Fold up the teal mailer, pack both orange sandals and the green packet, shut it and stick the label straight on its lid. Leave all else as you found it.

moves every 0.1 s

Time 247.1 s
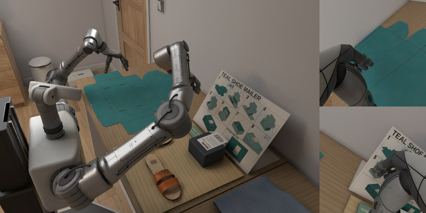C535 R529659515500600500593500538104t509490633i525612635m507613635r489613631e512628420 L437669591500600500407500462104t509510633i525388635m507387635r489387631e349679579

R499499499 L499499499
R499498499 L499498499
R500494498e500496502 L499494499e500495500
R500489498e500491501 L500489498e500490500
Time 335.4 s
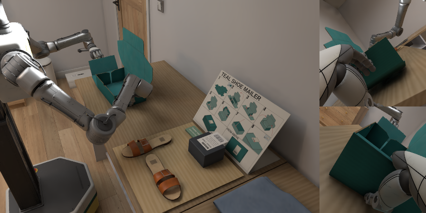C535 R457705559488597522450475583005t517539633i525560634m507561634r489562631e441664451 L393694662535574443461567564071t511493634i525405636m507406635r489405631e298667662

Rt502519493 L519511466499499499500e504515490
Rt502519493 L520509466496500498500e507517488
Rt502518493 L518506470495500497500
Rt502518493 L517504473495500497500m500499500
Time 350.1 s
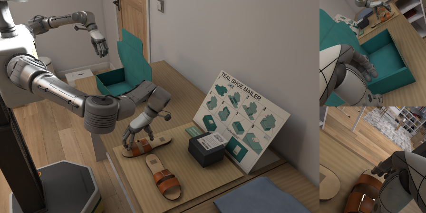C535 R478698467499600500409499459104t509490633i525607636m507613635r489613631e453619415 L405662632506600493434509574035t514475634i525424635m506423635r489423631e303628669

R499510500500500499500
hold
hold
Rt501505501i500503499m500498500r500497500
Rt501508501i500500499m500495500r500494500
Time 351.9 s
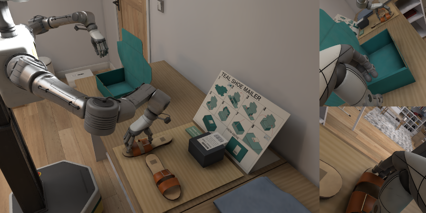C535 R478701467500600500409500459084t511501634i525611635m507594635r489601632e453620415 L405662632506600493434509574035t514475634i525424635m506423635r489423631e303628669

Rt501525500i500489503m500495500r500497500
R499497499t500520499i500491502m500492499r500496500
R499488499t500518498i500493501m500488498
R499476500t499516498r500494500
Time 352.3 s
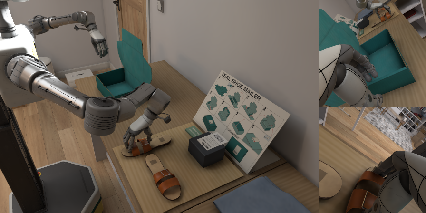C535 R478699467500600500409500459074t512509634i525603637m507595635r489601631e453619415 L405662632506600493434509574035t514475634i525424635m506423635r489423631e303628669

R499468500t499516499m500489499r500493501e500480498
R499466500t499516500i500496501e500481499
R499477500t499516500m500492500
Rt499517499
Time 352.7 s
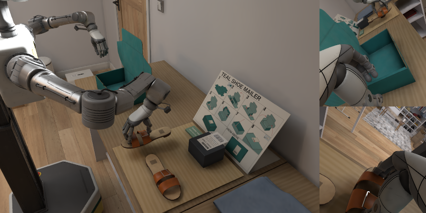C535 R477687467500600500409500459072t512509634i525601638m507593635r489599632e452612414 L405662632506600493434509574035t514475634i525424635m506423635r489423631e303628669

Rt498517498
Rt498516499
R499496500t498515499m500491499
R499481502500502500500t497515499
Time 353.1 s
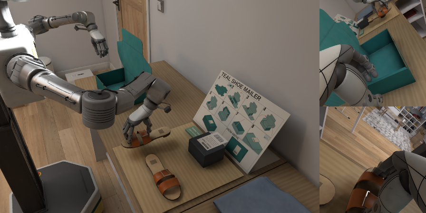C535 R478687467500600500409500459071t512510634i525601638m507593635r489599632e452612414 L405662632506600493434509574035t514475634i525424635m506423635r489423631e303628669

R499468506500506500500t498518498i500493500m500488498
R500472513500511499500t498518498
R500483519500516499500t498519498
R500492521501518500500t497518498i500496500r501495500
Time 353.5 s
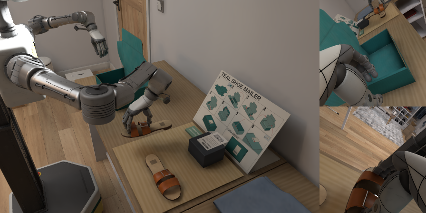C535 R478677471501600500405500470068t512511634i524598637m507591635r489599632e453608415 L405662632506600493434509574035t514475634i525424635m506423635r489423631e303628669

R501495521501519500500t497518498
R501496521500519500500t497518498
R500496522500519500500t497517498r500495500
R499496522501518500500t496517498
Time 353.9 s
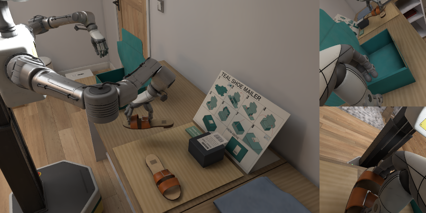C535 R478675482500600499400500502066t512512634i524598637m507591635r489598632e455609417 L405662632506600493434509574035t514475634i525424635m506423635r489423631e303628669

R500495521501518500500t496517498e503498505
R500495521501519499500t496517498r500494500
R500495521501519499500t496517498
R500496522501518500500t495517498
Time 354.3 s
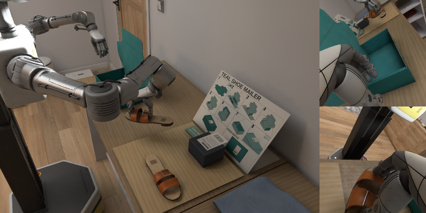C535 R479674491500600499404500529066t512512634i524598637m507590635r489598631e456608418 L405662632506600493434509574035t514475634i525424635m506423635r489423631e303628669

R499496524501518500500t495517498m500492499
R498496527500519499500t495517498
R495496531500519499500t495517498
R492496537501518499500t494517498e507501510
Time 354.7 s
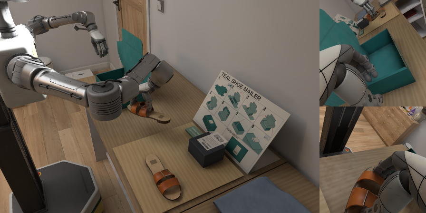C535 R478673503500600499416500555066t512512634i524598637m507590635r489598631e457609420 L405662632506600493434509574035t514475634i525424635m506423635r489423631e303628669

R488496543501516499500t494517498e508501514
R484497547501513500500t495519497i500492499m500491499r500494500e513503521
R481498549501509500500t494518497i500490500e514507525
R480498550501506499500t494519497i500490500r500495500e515506529
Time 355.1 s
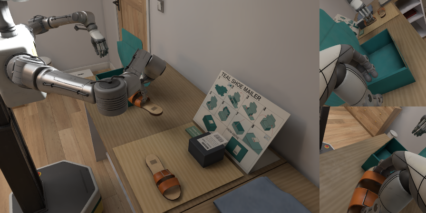C535 R473672523499600499429500570061t513514634i525598636m507586634r489595631e461610428 L405662632506600493434509574035t514475634i525424635m506423635r489423631e303628669

R478499549501504499500t494519497r500495500e515507531
R477498549501504499500t494519497r500495500e514506534
R477499549501504499500t493519497i500490500m500492500r500495500e513507537 Le503502500
R478499548501504499500t493518497r500495500e512506538
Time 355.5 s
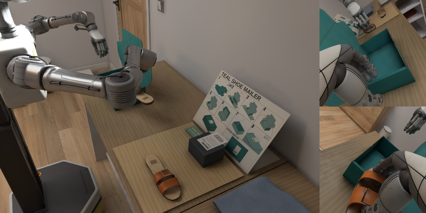C535 R464672545500600499434500575057t513517633i525596636m507584635r489592631e467612443 L405662632506600493434509574035t514475634i525424635m506423635r489423631e303628669

R478499548501504499500t493518497e510506541 Le502501500
R478499549501504499500t493518497m499493499r500495499e508506543
R479498549501504499500t492518497e507504545 Le501497500
R478500548501503500500t492518497e505505545
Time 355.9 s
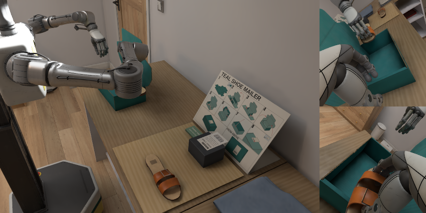C535 R455672566500600499439501579056t513516633i525595636m507583635r489591631e471613461 L405662633506600493434509574035t514475634i525424635m506423635r489423631e302627669

R478499548501503500500t492519497m500494499r501495500
R479497549501504499500t492519497
R478499548501504499500t491518497
R479502546502504498500t491518497
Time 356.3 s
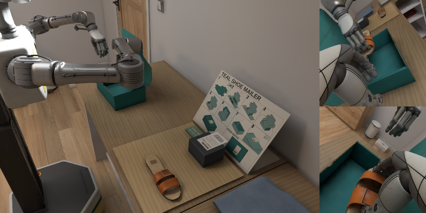C535 R446672587499600499444500583056t513517633i525595636m507583635r490590631e471615481 L405662633506600493434509574035t514475634i525424635m506423635r489423631e303628669

R481507543502504497500t491518497
R487517532504503494500t490518497
R494527520506501492500t490518497e494517518
R498534508506500491500t490518497e496521504
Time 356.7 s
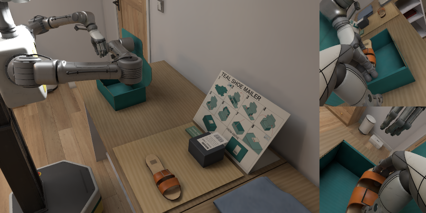C535 R441677602505600502448500585056t513517633i525595636m507583635r490590631e468620494 L405662633506600493434509574035t514475634i525424635m506423635r489423631e303628669

R501535501506500491500t490518497i500492500e496526501
R501530499505500493500t490518497e497524497
R501523499503500495500t490518497
R500519499502500496500t490518496
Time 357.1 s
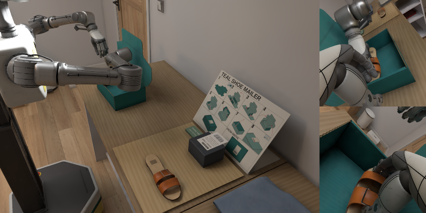C535 R442692604515598509448500585056t513517633i525595636m507583635r490590631e467629493 L405662632506600493434509574035t514475634i525424635m506423635r489423631e303628669

R500516499t490518496
R500515499t490518497
R500514499501500499500t490519497
R499513498t490519497i500493500
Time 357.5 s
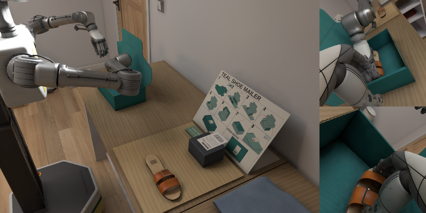C535 R442698604517598511448500585056t513516633i525594636m507582635r490590631e466635493 L405662633506600493434509574035t514475634i525424635m506423635r489423631e303628669

R499511498t492514498i500495500m500496499r500497500
R500506498t497505500i500498500m500499500r500499500
Rt500499500i500501500m500501500r500501500
hold
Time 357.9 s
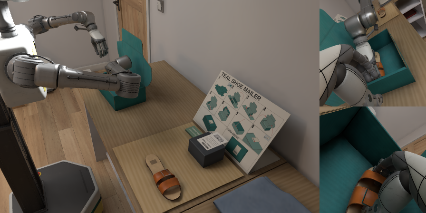C535 R442702604518598511448500585058t513516633i525596636m507584635r490592631e465637493 L405662632506600493434509574035t514475634i525424635m506423635r489423631e303628669

Rt500499500
Ri500501500m500501500r501500500
Rt500498500i500503500m500503500r500502500
Rt499492501i500508501m500509501r500506500
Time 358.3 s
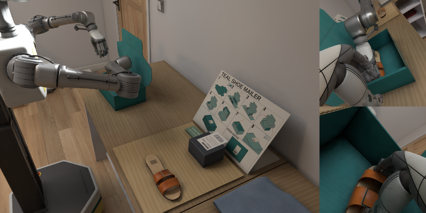C535 R442702604517598511448500585062t513513633i525597635m507586635r490594631e465637493 L405662633506600493434509574035t514475634i525424635m506423635r489423631e303628669

Rt498487501i500513500m500517500r499510500
Rt497483500i500516497m499522499r499513499
R499500499t498487500i500513496m499520499r499514499
Ri500504499m499509500r499509499
